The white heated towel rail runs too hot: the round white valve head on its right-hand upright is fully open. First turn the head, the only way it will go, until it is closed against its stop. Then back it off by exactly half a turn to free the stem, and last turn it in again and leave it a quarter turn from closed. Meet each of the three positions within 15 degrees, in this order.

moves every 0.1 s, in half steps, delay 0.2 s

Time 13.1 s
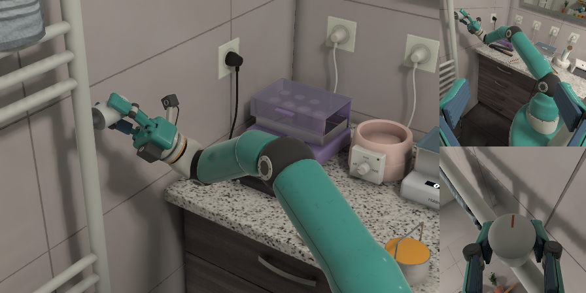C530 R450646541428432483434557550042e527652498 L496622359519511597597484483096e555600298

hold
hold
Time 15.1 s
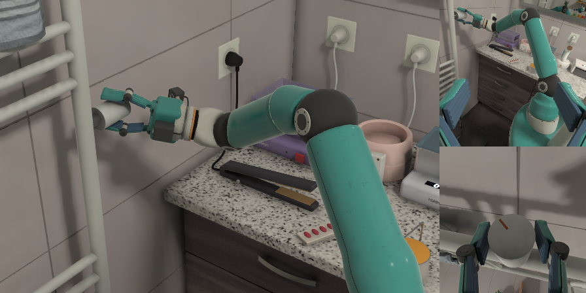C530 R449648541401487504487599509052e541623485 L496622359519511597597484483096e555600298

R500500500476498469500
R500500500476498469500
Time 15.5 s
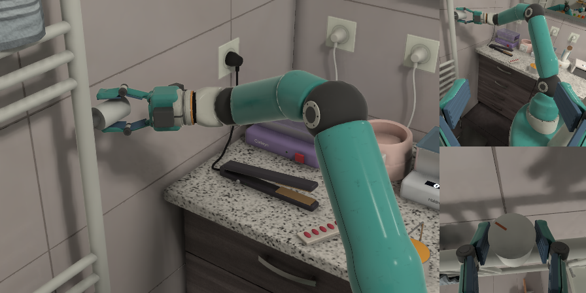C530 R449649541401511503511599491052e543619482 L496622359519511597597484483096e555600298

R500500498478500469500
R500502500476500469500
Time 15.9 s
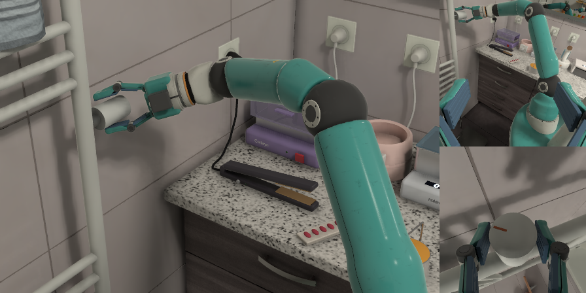C530 R449649541406535499534591475052e542619482 L496622359519511597597484483096e555600298

R502500498487500483500
hold
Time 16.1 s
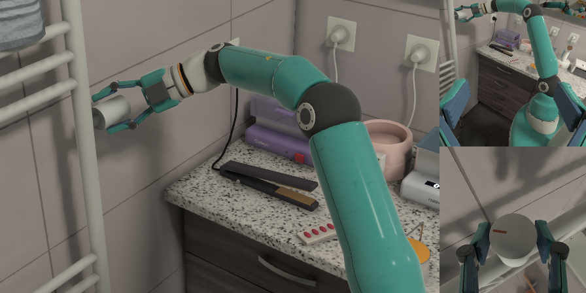C530 R450649541410543496542585468052e540621483 L496622359519511597597484483096e555600298

hold
R500498500500500500500
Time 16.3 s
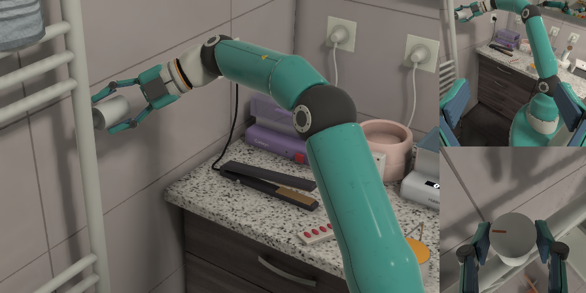C530 R450650541412547495545582466052e539622483 L496622359519511597597484483096e555600298

hold
hold
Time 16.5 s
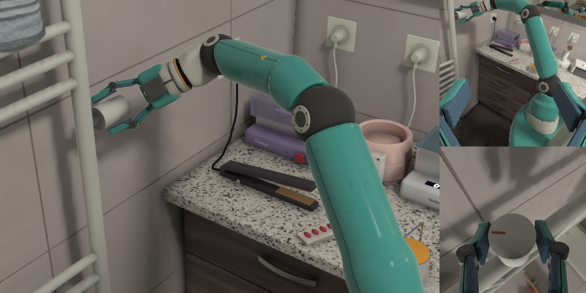C530 R450650541412547495545582466052e539622483 L496622359519511597597484483096e555600298

R502498500500500500460
R502498500502500502460
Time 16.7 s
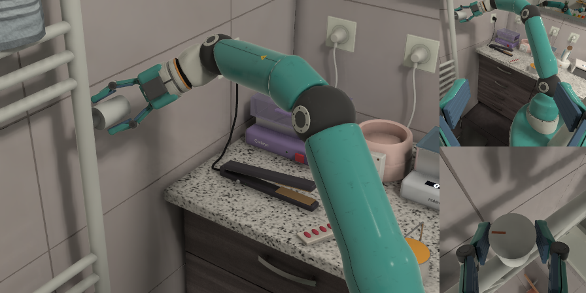C530 R450650541412547495546582466052e539622483 L496622359519511597597484483096e555600298

R500496500504500503460
R500496500503500505500
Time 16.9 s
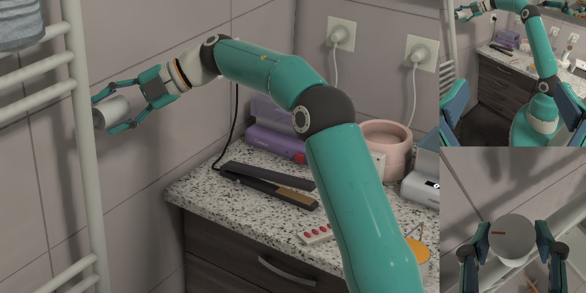C530 R450650541411546495545583466052e539621483 L496622359519511597597484483096e555600298

R500496500511500516460
R500494500519500528490
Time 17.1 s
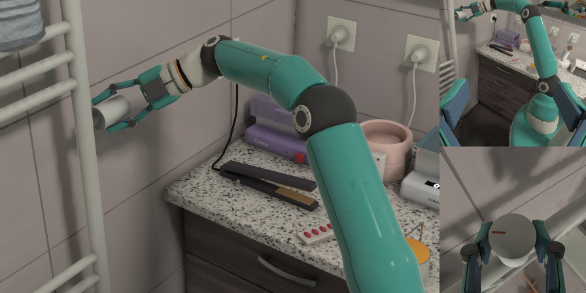C530 R450650541411545495544584467042e540621483 L496622359519511597597484483096e555600298

R500494500522500531490
R500494500522500531490
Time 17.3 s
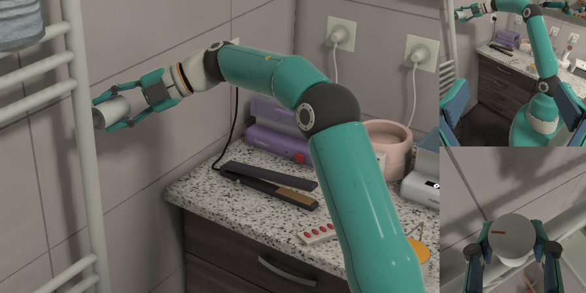C530 R450649541407536498536590474042e542619482 L496622359519511597597484483096e555600298

R500494500522500533500
R500494500522500533500
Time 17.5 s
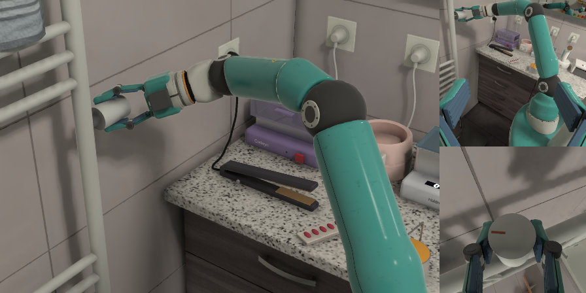C530 R450649541403526501525595482042e543618481 L496622359519511597597484483096e555600298

R500494500522500533500
R500494500522500533500
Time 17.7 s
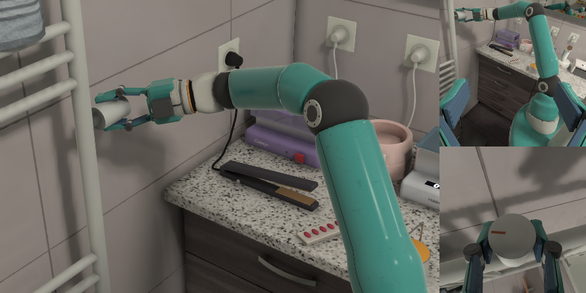C530 R449649541401514503513599491042e543619482 L496622359519511597597484483096e555600298

R500494500522500533500
R500494500522500533500
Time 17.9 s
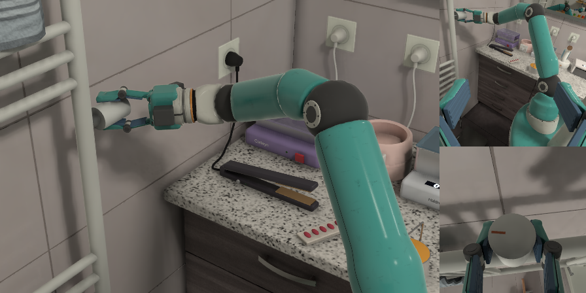C530 R449648542400502504502600500042e543620483 L496622359519511597597484483096e555600298

R500494500522500533500
R500494500522500533500
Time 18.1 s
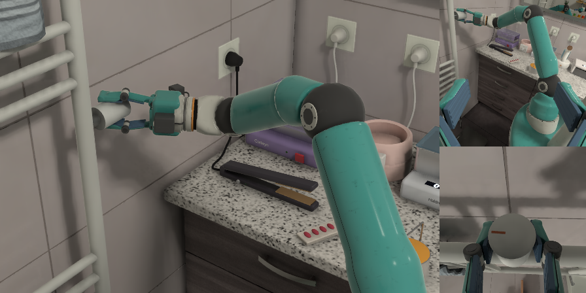C530 R450648542401489504490599509042e542622485 L496622359519511597597484483096e555600298

R500494498524500533500
R500494498524498533500
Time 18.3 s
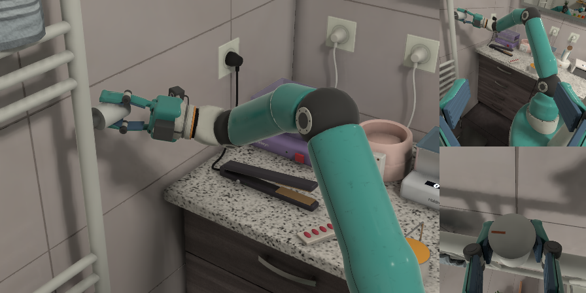C530 R450648541403477502478596517042e540625487 L496622359519511597597484483096e555600298

R500494498524498531500
R500494498522498531500
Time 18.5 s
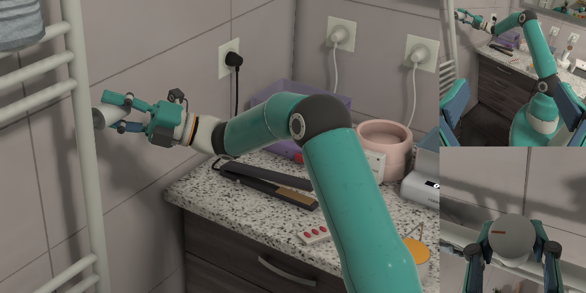C530 R450647541406465500467591526042e538630490 L496622359519511597597484483096e555600298

R500494498524498531500
R502496498524498531500
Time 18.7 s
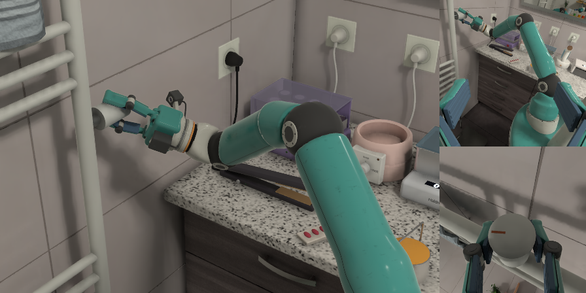C530 R450647541411455496457584534042e535635493 L496622359519511597597484483096e555600298

R502496498524498531500
R502496498522498531500
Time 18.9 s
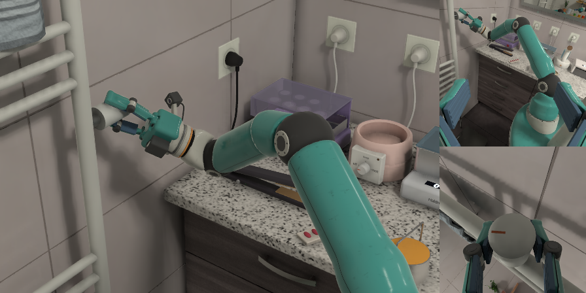C530 R450647541417445492447574541042e533641495 L496622359519511597597484483096e555600298

R500496498518498524500
R500496498511498516500
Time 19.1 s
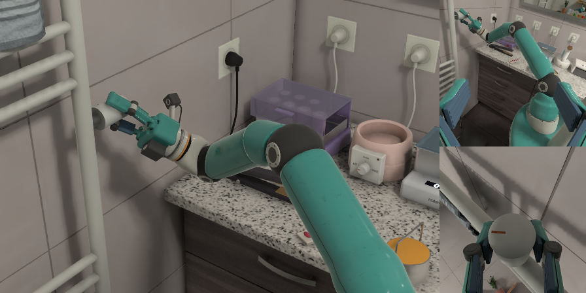C530 R450647541424437486439564547042e530648497 L496622359519511597597484483096e555600298

R500496500506498509500
hold
